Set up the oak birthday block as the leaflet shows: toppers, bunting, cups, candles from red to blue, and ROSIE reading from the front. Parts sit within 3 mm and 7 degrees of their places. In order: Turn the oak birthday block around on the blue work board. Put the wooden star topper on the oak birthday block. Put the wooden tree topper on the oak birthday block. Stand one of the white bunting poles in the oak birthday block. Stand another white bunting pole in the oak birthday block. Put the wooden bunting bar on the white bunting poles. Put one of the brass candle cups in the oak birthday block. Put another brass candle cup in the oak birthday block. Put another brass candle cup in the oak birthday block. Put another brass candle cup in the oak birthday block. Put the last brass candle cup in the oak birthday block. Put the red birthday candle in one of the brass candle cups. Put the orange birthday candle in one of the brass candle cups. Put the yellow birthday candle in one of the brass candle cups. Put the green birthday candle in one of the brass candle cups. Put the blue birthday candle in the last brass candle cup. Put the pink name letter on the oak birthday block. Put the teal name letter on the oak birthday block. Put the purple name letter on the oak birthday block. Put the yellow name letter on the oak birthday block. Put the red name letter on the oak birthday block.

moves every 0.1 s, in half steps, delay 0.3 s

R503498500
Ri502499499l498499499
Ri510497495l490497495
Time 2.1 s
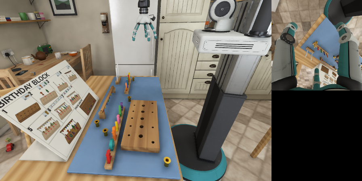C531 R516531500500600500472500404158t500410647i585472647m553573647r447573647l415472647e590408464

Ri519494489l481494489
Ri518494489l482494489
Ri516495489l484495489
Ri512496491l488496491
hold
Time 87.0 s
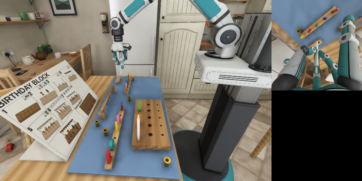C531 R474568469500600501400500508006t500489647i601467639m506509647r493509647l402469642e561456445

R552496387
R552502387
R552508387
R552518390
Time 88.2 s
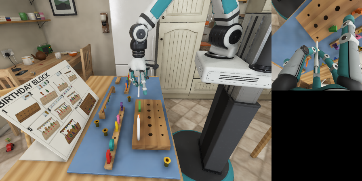C531 R504577401500600501400500506006t500489647i601467639m507509647r493509647l402469642e576444419

hold
R503498500
R504500502
R504502502m497496497r503495497l497499498
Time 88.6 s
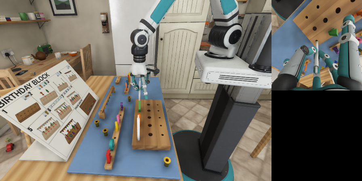C531 R505581400500600500400500506006t500489647i601467639m506509647r493509647l402469642e574445418

R504506502
R504506502
R504506502
R503506500
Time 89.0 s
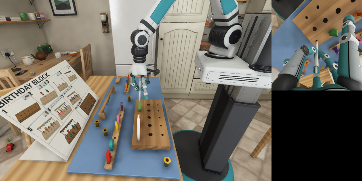C531 R505582400500600500400500506006t500489647i601467639m507509646r493509647l402468641e574445418

R503504500
hold
hold
R504500502
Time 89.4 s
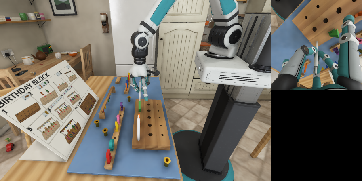C531 R505583400500600500400500506006t500489647i601467639m506509646r493509647l400468640e573446418

R504496502
hold
R504496502
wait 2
Rt500507496m497497498
hold
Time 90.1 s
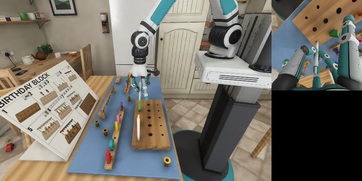C531 R505583400500600500400500506006t500489647i601467639m507509646r493509647l400468640e573446418

hold
R501496502
hold
R503496503
